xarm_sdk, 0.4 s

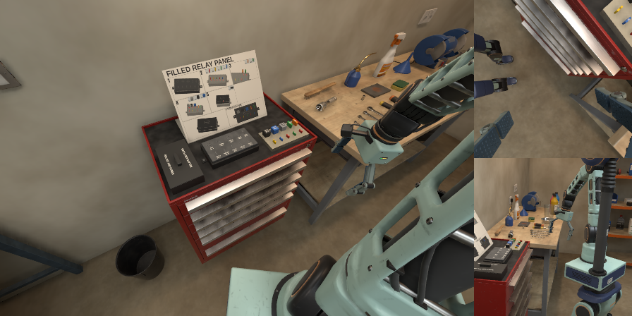R 395 -150 118, 13 12 -98, 98 12 14, 138. Camera -3 142 608, 65 6 -76, 9 -100 0
arm.set_servo_cartesian([394.7, -150.3, 118.3, 171.7, -5.8, 97.5])
arm.set_gripper_position(850)

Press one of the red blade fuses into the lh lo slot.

arm.set_servo_cartesian([398.5, -152.9, 122.0, 170.4, -6.7, 93.8])
